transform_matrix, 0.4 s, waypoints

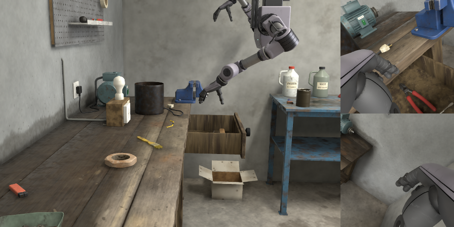R 280 -352 1399, 0 0 -100, 100 0 0, 96, tips 15 -12 123, 26 105 124, 5 106 125, -16 106 122, -40 102 103. L 366 386 937, -4 -26 -97, -94 34 -5, 96, tips 15 12 123, 26 -103 125, 5 -106 126, -16 -106 122, -39 -99 105. Base. Camera 434 2548 1327, 8 -97 -21, -100 -8 1
right matrix: 0.000 1.000 0.000 0.280 1.000 0.000 0.000 -0.352 0.000 0.000 -1.000 1.399; gripper: 0.096; thumb: 0.015 -0.012 0.123; index: 0.026 0.105 0.124; middle: 0.005 0.106 0.125; ring: -0.016 0.106 0.122; little: -0.040 0.102 0.103
left matrix: -0.338 -0.940 -0.043 0.366 -0.905 0.338 -0.257 0.386 0.256 -0.048 -0.965 0.937; gripper: 0.096; thumb: 0.015 0.012 0.123; index: 0.026 -0.103 0.125; middle: 0.005 -0.106 0.126; ring: -0.016 -0.106 0.122; little: -0.039 -0.099 0.105
base: 0.000 0.000 0.000

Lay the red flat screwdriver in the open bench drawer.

done
